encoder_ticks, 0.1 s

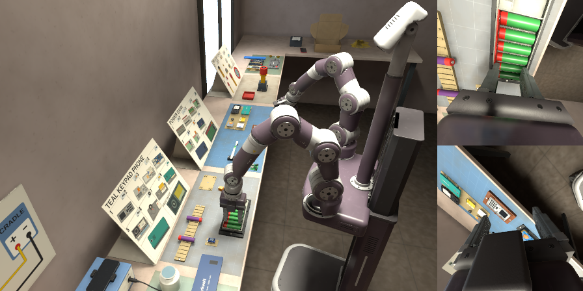R joints 29 -5 33 110 0 18 88, 401 -376 945, 35 -19 -91, -82 41 -40, 94. L joints 23 11 33 107 0 30 81, 363 315 848, -1 -1 -100, -97 -24 1, 45. Torso joints 622. Base. Camera -9 1114 1795, 39 -73 -56, -89 -46 -2
2376,1989,2426,3298,2051,2255,3045,94,2308,2178,2420,3262,2052,2386,2966,45,622,0,0,2048

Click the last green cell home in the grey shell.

2375,1989,2426,3299,2050,2255,3047,94,2330,2183,2419,3257,2052,2387,2945,45,622,0,0,2048
